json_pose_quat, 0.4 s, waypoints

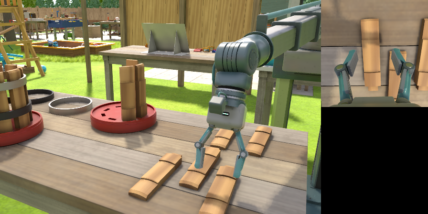R 963 -189 68, 39 -1 -92, 1 -100 2, 66. Base. Camera 1483 -70 372, -86 -41 -32, -43 90 0
{"arm": {"position": [0.963, -0.189, 0.068], "rotation": [0.006, 0.980, 0.008, 0.200], "gripper": 0.066}, "base": [0.000, 0.000, 0.000]}

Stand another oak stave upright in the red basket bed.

{"arm": {"position": [0.976, -0.180, 0.020], "rotation": [-0.002, 0.989, 0.008, 0.149]}}
